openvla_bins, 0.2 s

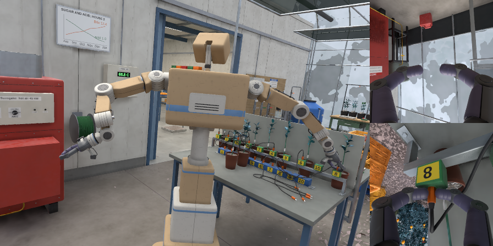R 973 301 1533, 52 80 30, -23 -21 95, 8, tips 0 -12 128, 0 12 129. L -579 155 1127, -88 46 -13, 25 20 -95, 25, tips 0 21 130, 0 -20 131. Base. Camera 625, 9 -98 -18

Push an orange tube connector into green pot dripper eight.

121 119 124 128 128 128 28 128 122 130 128 135 130 129 127 128 128 128 129 50 128 128 128 128 128 128 128 128 128
